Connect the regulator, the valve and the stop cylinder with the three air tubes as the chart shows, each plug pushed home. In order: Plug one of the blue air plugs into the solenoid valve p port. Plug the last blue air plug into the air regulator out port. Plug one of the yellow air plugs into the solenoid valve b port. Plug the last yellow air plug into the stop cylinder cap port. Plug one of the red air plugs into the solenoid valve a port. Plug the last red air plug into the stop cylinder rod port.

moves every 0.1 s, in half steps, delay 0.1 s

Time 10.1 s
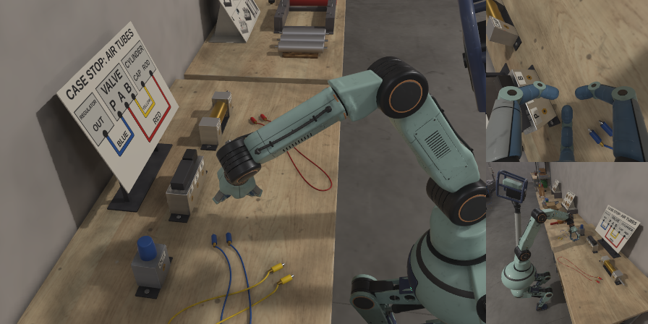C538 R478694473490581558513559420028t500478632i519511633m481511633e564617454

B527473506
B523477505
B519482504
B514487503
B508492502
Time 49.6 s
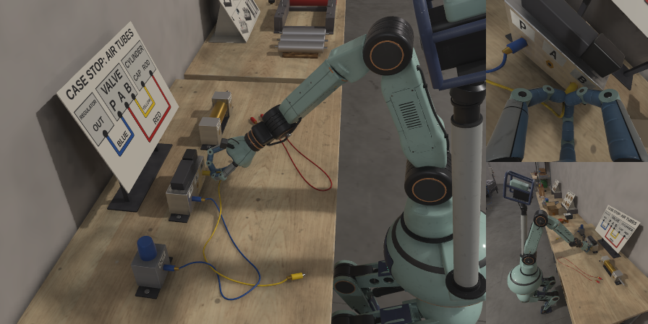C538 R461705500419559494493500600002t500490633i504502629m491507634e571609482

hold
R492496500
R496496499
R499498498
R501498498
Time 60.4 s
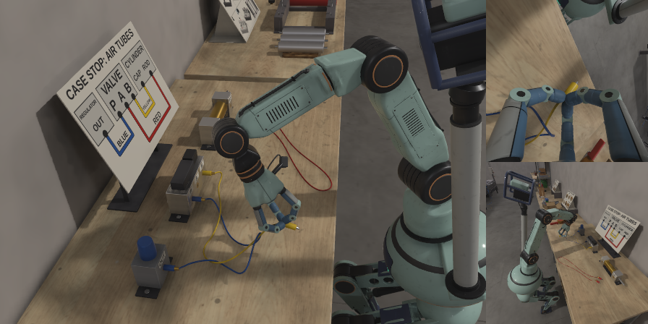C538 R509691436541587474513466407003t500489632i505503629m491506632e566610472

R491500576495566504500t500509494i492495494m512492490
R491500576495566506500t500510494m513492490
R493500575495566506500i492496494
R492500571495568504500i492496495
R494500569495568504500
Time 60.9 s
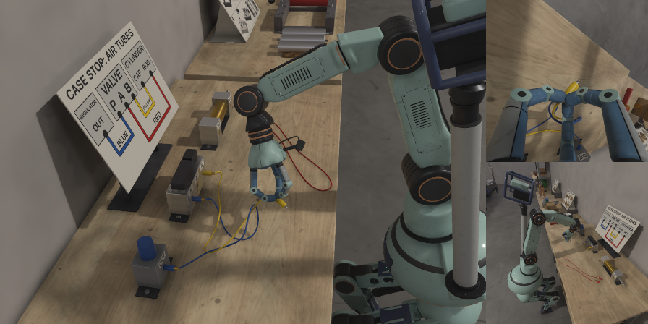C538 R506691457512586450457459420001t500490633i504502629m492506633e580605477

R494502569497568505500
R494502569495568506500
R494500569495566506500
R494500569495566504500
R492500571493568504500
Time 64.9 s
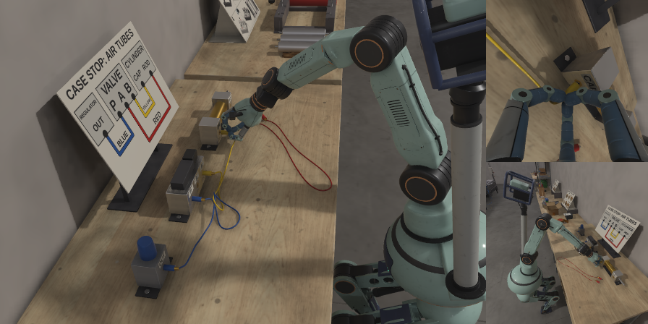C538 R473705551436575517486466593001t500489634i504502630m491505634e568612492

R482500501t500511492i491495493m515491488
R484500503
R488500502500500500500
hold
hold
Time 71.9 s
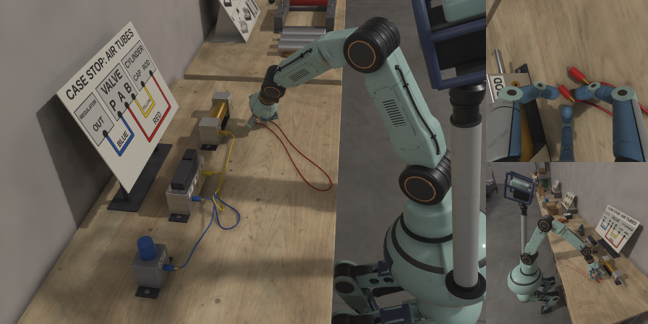C538 R496712579475581553535558427028t500478632i519511633m481511633e564614496

R492516502
R498512501
R500510500
hold
Rt500506500i496499500m504499500
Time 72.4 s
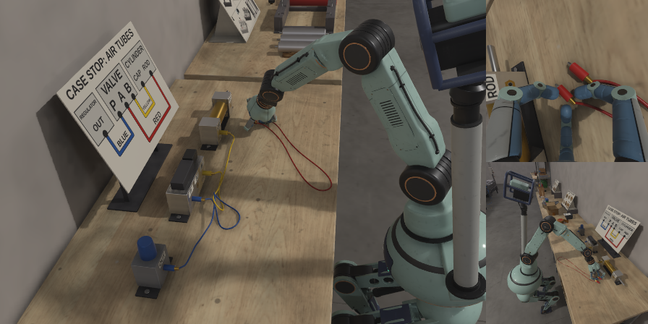C538 R495714579474581553535559427026t500478632i519509632m482509632e563615497

hold
Rm504499501
Rt500504500i495499501m504499501
Rt500503500m504499501
R501506504t500499500i495499500m505499500
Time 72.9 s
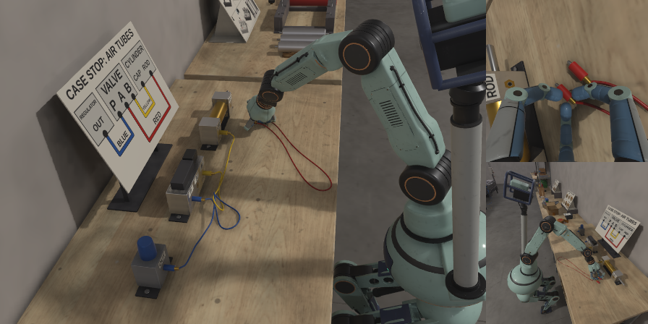C538 R494714579474581553535559427015t500485632i514507633m487506633e563615497

Ri495499500m505499500
Ri499501500m505498500
Rt500501500i498501499m502500499
Rt500503498i496499497m504499497
Rt500505498i495499497m504499496
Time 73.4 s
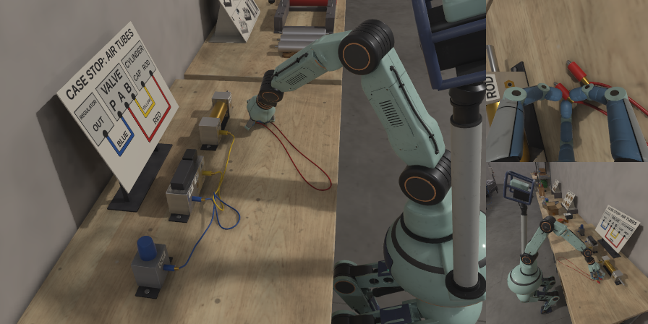C538 R495714580474581553535559427012t500483632i513506632m490505633e563616497

hold
Ri494498497m505499497
Ri495499498m504499498
hold
hold
hold
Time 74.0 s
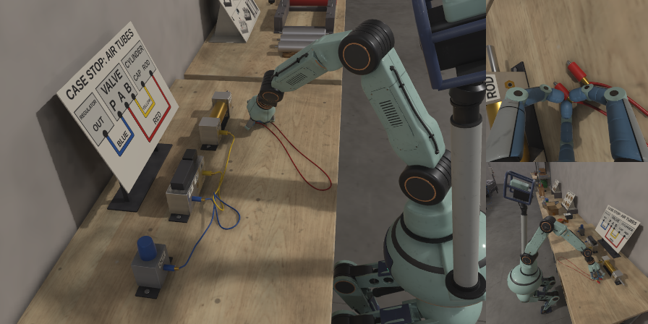C538 R495714580474581553535559427009t500487630i512505632m490505632e563616497

hold
R501504502
R501502502
R501498502
R501490502
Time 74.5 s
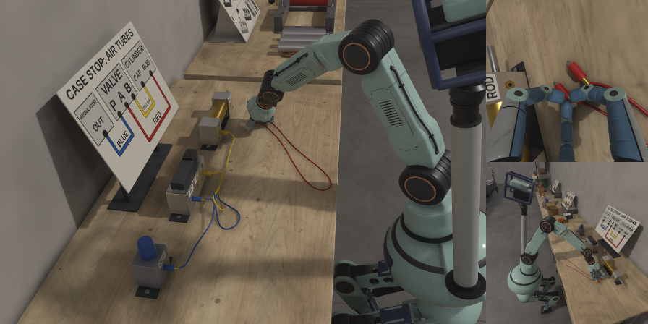C538 R495714580474581553535559427008t500487630i511506632m490505632e563615497

R500482500t500502500i495498497m505498497
R500472500i494497497m506497497
R500464500t500502499i493497496m507497496
R500472500t500503499i492497496m508496495
R500484500t500504498i491497494m509496494
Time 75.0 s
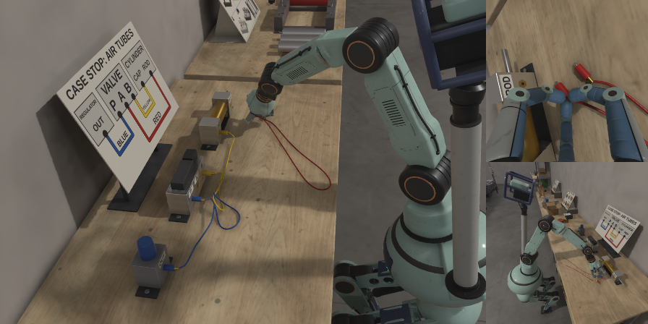C538 R495707580474581553535559427006t500489630i511504632m490504632e566614495

R500494500i491496494
Rt500504499i490496494m510496493
hold
Rt500503500i489497494m511496493
R500498500t500503499i489496493m512496492
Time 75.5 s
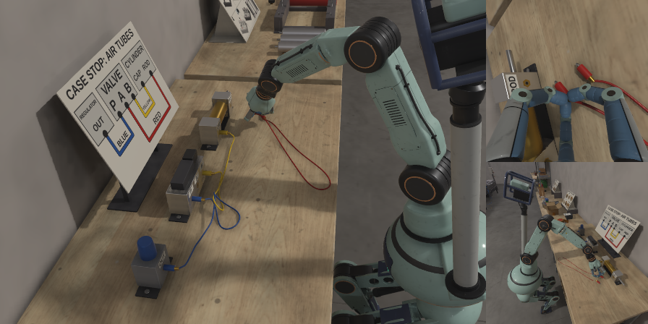C538 R495706580474581553535559427003t500492629i510503632m490503633e566613495

R498484494501502504500i488496492
R498466486499506511500t500503499m513495491
R498456473490520524500
R496454466482536537500t500504498i487496491
R494460460475546543500i486495490m514494489
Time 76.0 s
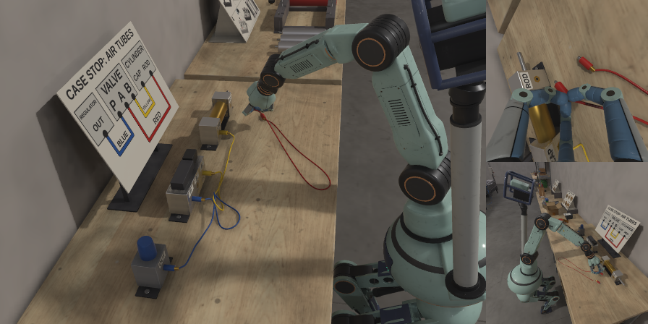C538 R494696573467579552506556417002t500493629i510503633m491503633e571610489

R495472456471548542500t500505497i485494489m515494488
R493480454467548543500
R493484454465550542500
R493488454462550541500
R494494454462550539500
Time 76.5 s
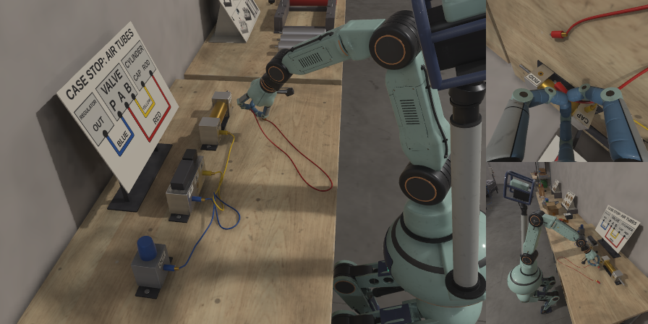C538 R492691562458579544453523415002t500493629i510503633m491503633e578606483

R496498457459550537500
R494498458458550535500
R494500460458550534500
R494500460455552532500
R495500462455552532500
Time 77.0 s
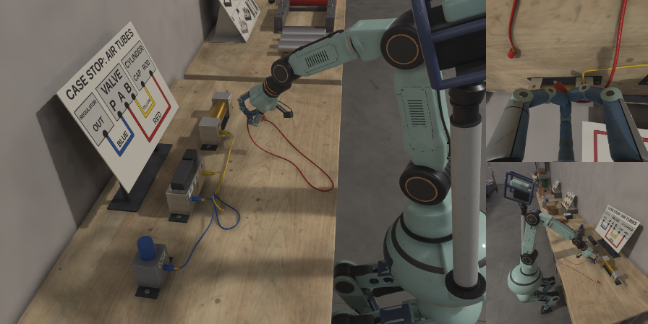C538 R490691550450579535419472449002t500493629i510503633m491503633e583604479

R495502462453552531500
R495500462453552531500
R495498462452552529500
R495500462452552527500
R495500462449552526500
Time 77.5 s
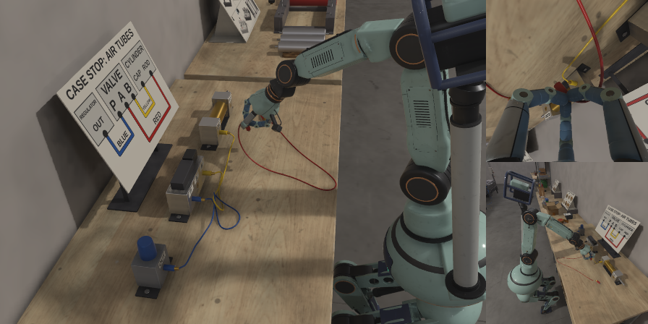C538 R488691539443578526422438513002t500493629i510503633m491503633e586603476

R495500464449550526500
R495500464449552524500
R495500464450552521500
R493500464448550522500
R495502464446550521500
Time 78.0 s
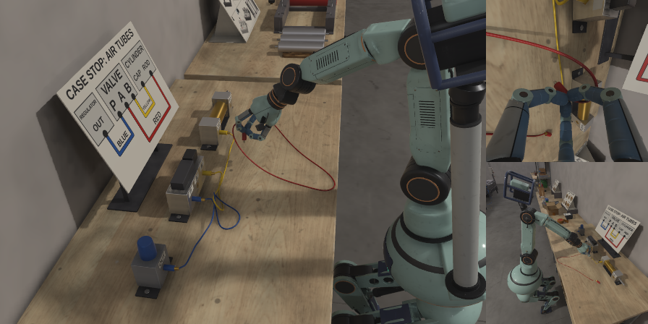C538 R486691528436575518459447574002t500493629i510503633m491503633e590603474

R495500464448548520500
R495500462447548518500
R495500462444550517500
R495500464442548515500
R495500462442548515500
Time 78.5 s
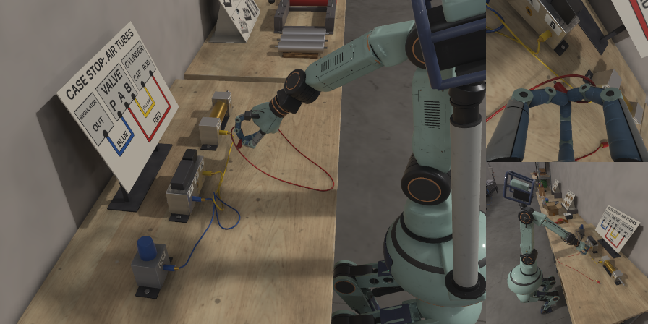C538 R485691518430571511508492599002t500493629i510503633m491503633e592602473

R495500462443548513500
R494500460443546513500
R494500458441546512500
R494500458440544510500
R494500458440544510500
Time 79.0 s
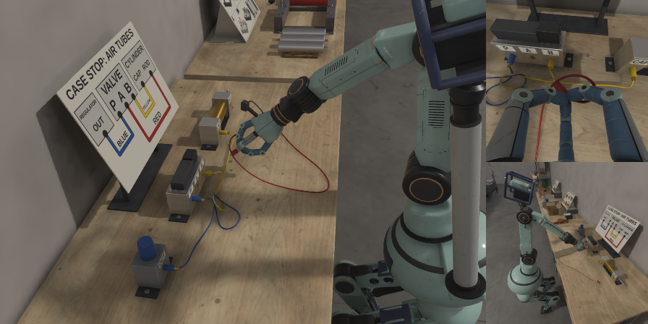C538 R483691506426567504547547575002t500493629i510503633m491503633e595602472

R493502456440542508500
R493502454439540506500
R490504453439540504500
R486508452438540502500
R480514454439538499500
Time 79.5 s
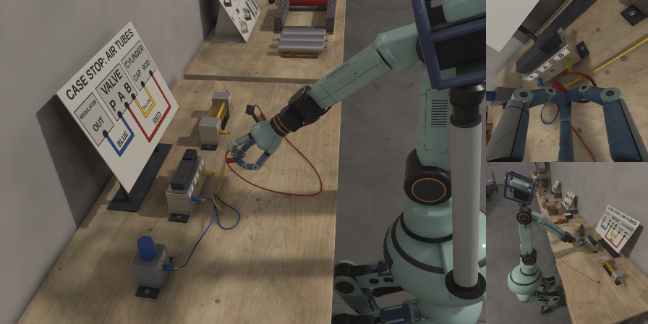C538 R480692493422563496562577513002t500493629i510503633m491503633e595602473

R473524458443536496500
R466530462448534493500
R461536474462524493500
R458540485477512494500
R465534496488504495500
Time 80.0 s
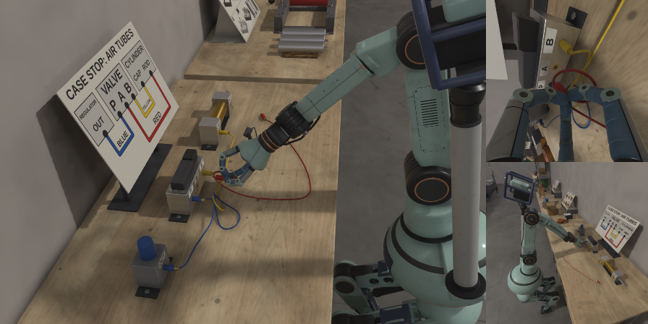C538 R470701485424564490563569466002t500493629i510503633m491503633e582604477

R475526501
R484516503499500498500
R490510503
R494504502
R498502501
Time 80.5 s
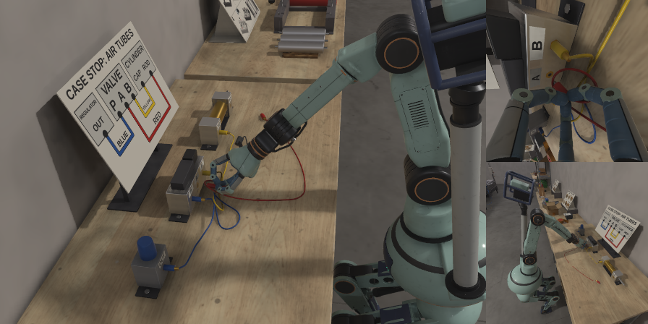C538 R466705485425565489564567464002t500493629i510503633m491503633e576606479

hold
hold
R488498502498496494500
R478500504498494488500
R480502508
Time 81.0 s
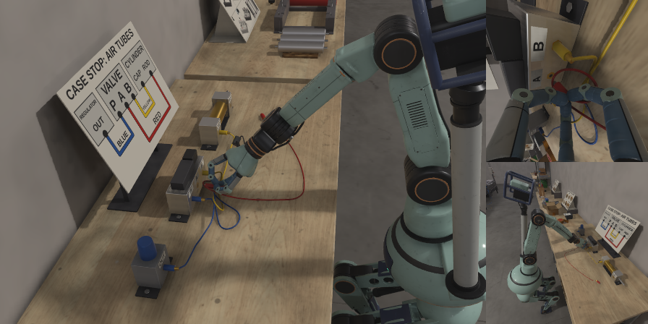C538 R463706486429569486569564465002t500493629i510503633m491503633e574607479

R485500507
R487498504
R487498504
R487500504
R485500505
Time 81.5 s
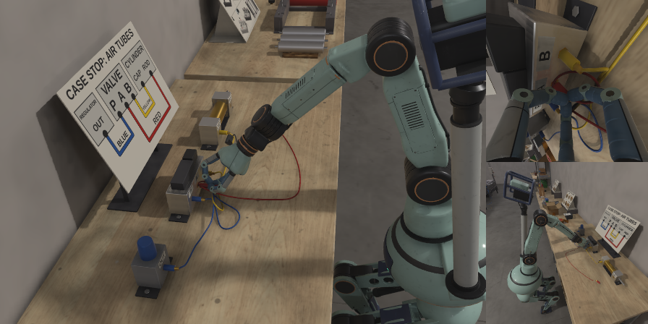C538 R460706487429569486569563465002t500494629i510503633m491504633e571608480

R480500504
R478500504
Rm516492489
hold
hold
hold
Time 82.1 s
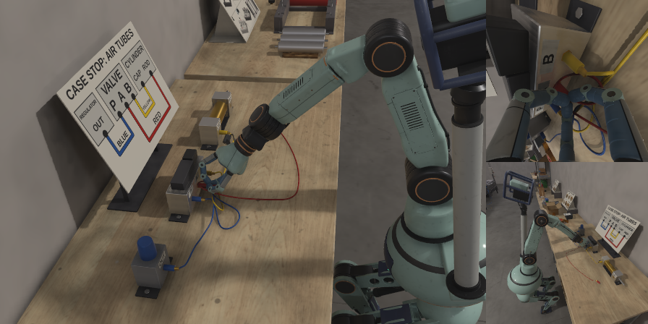C538 R459705487429569486569563465002t500495629i510505633m490506633e570609480

R484502503
hold
R485502500
hold
hold
hold
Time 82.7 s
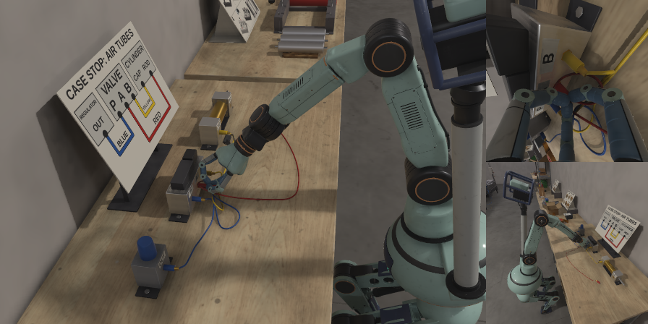C538 R459705487429569486569563465002t500495629i510505633m491505633e570609480

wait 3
R484502501
R483502499
hold
R485500500
hold
R484500503
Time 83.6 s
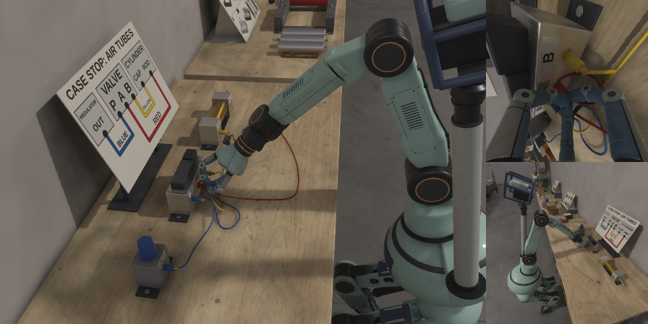C538 R459705486429569486569563465002t500495628i510505633m490505633e570609480

R485500505
hold
R487502504
R487504504
R486504502
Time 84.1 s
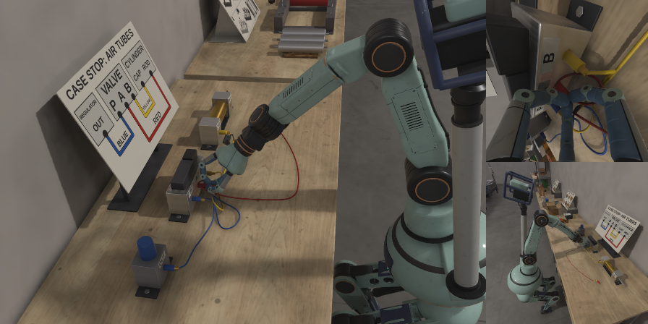C538 R459706486429569486569563465002t500495628i510505633m490506633e570609480

hold
R485502500
hold
R486500502
hold
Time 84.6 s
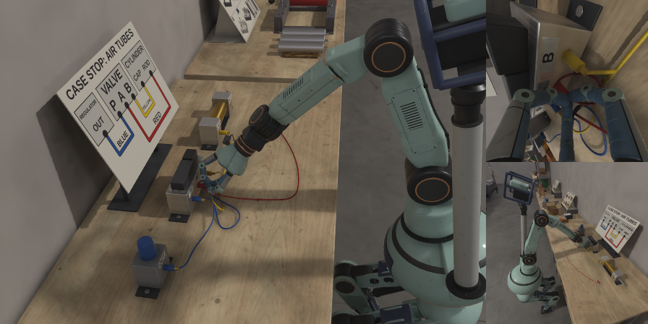C538 R459706486429569486569563465002t500495628i510505633m490505633e570609480

hold
hold
R484500503
hold
hold
hold
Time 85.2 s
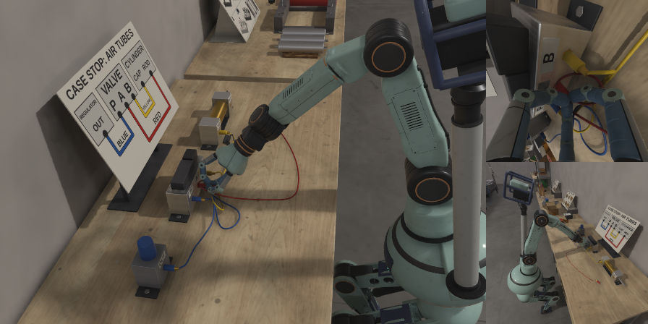C538 R459705486429569486569563465002t500496628i510506633m490506633e570609480

R485500498
R484498501
R484496503
R485496505
R485498507
R485502507m516490488
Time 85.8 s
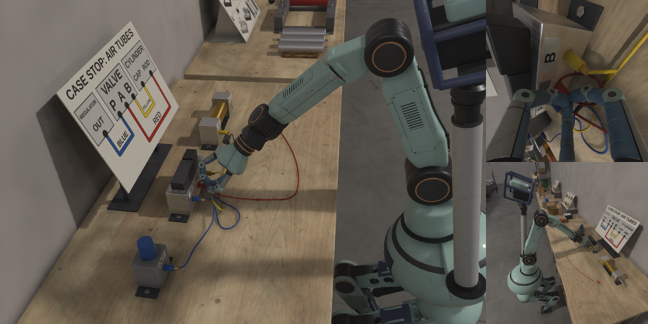C538 R459705486430570486569563465002t500496628i510506633m490506634e570609480

R485504507
R485504507
R485506505
R486506502
R485504500
